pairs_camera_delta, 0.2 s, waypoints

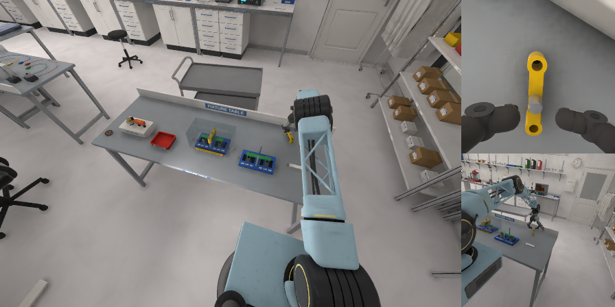R 441 -161 1219, 4 59 81, 99 -13 5, 34, tips 0 -30 158, 30 125 157, 0 28 160, -30 125 157. Base. Camera 964, 0 -59 -81

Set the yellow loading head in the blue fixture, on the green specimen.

position x=-1 y=+10 z=+11 grip=-1 thumb thumb_x=+0 thumb_y=+1 thumb_z=+0 index index_x=+0 index_y=+0 index_z=+0 middle middle_x=+0 middle_y=+0 middle_z=+0 ring ring_x=+0 ring_y=+0 ring_z=+0 | base forward=+0 left=+0 turn_left=+0.0
